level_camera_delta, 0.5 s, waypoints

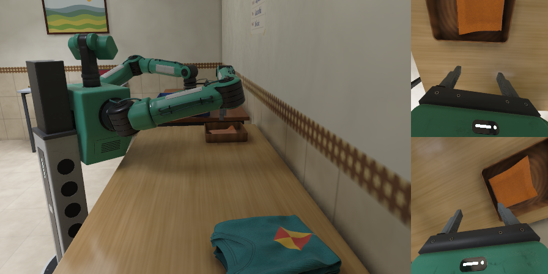R 80 343 1481, -5 100 2, 20 -1 98, 86. L -75 346 1603, 5 100 -1, -10 0 -99, 86. Base. Camera 497, -1 29 96, 100 2 0

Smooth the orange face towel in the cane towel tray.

R451496441499516497524 L427495542501510504524 B500500500
